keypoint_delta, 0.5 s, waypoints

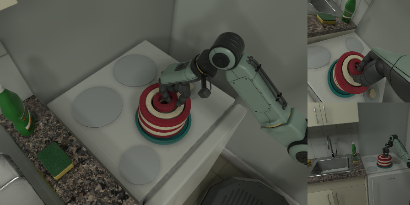R 87 621 455, 8 100 -5, -88 10 47, 4, tips 20 40 148, 21 75 150, 8 53 79, -13 50 71. Base. Camera 1614, 3 81 58, 100 -3 0

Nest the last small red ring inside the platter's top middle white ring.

R500502500507500496493502504t500493500i499505500m500500502r500499503 B500500500
